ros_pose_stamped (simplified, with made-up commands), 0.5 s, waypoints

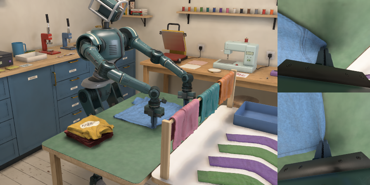R 580 -265 795, 0 1 -100, 100 1 0, 3. L 636 62 797, 10 -20 -97, 99 3 10, 3. Base. Camera 1333 -1582 1534, -52 79 -33, 84 55 0
right_pose: {position: {x: 0.5801, y: -0.2647, z: 0.7949}, orientation: {x: -0.705, y: -0.709, z: -0.004, w: 0.001}}
right_gripper: {position: 0.0030}
left_pose: {position: {x: 0.6360, y: 0.0624, z: 0.7971}, orientation: {x: 0.696, y: 0.709, z: -0.036, w: 0.107}}
left_gripper: {position: 0.0033}
base: {forward: 0.0000, left: 0.0000, turn_left: 0.000}

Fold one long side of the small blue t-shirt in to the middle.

right_pose: {position: {x: 0.5775, y: -0.2650, z: 0.8063}, orientation: {x: -0.704, y: -0.709, z: -0.022, w: -0.022}}
right_gripper: {position: 0.0005}
left_pose: {position: {x: 0.6324, y: 0.0608, z: 0.8241}, orientation: {x: 0.696, y: 0.708, z: -0.010, w: 0.118}}
left_gripper: {position: 0.0003}
base: {forward: 0.0001, left: 0.0001, turn_left: 0.000}
